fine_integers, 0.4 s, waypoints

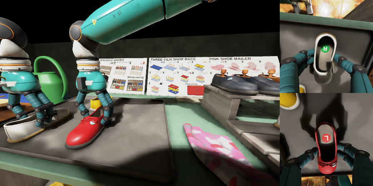R 483 144 42, -1 1 -100, -20 -98 0, 46, tips 0 -29 145, 12 33 146, -12 34 146. L 467 332 43, 1 0 -100, 13 99 0, 48, tips 0 27 146, 12 -37 146, -12 -39 147. Base. Head 0 15. Camera 189 0 202, 97 0 -26, 0 -100 0
48254,14426,4204,-31210,3158,142,4550,0,-2947,14493,1151,3256,14622,-1152,3369,14642,46746,33215,4292,2030,31259,56,4826,0,2709,14561,1152,-3717,14639,-1151,-3937,14657,0,0,0,-5,2626

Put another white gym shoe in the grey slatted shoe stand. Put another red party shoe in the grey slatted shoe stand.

48200,14427,4716,-31201,3174,138,3050,0,-548,13691,1151,1351,14200,-1151,1243,14152,46742,33130,4738,2027,31255,49,3120,0,118,13517,1151,-1639,14229,-1152,-1664,14241,-2,-6,-2,-2,2627
